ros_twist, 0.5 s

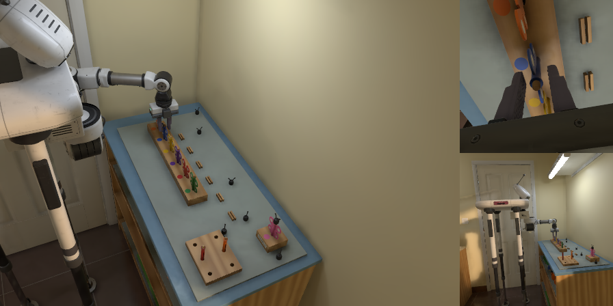R 591 218 106, 0 -1 -100, 100 -3 0, 28. Base. Camera 155 -1020 1117, 40 64 -66, 88 -46 9

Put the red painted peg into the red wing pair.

twist: {linear: {x: -0.021, y: -0.137, z: 0.082}, angular: {x: 0.00, y: 0.00, z: 0.00}}
gripper: {position: 0.028}
cmd_vel: {linear: {x: 0.000, y: 0.000}, angular: {z: 0.000}}
